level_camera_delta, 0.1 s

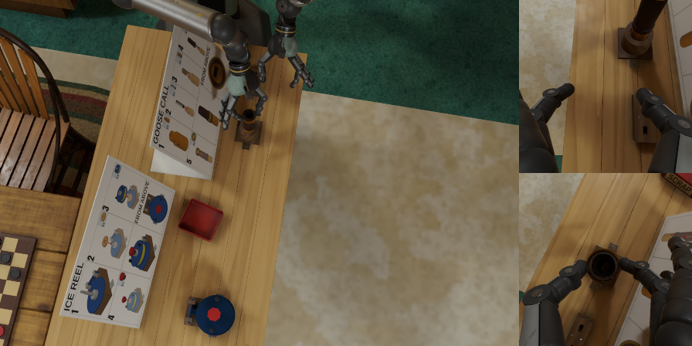R 17 1506 612, 15 83 -54, -94 -4 -33, 35, tips 0 -30 145, 23 78 145, 0 23 147, -23 77 146. L 109 1538 738, -9 74 -66, -98 5 20, 75, tips 0 47 145, 23 -102 129, 0 -46 147, -23 -102 129. Base. Camera 1650, 3 96 27, 100 -3 0

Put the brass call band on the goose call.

R499520499500500500485t500508498i500500500m500489497r500500499 L500500500500500500501t500500500i500500500m500500500r500500500 B500500500
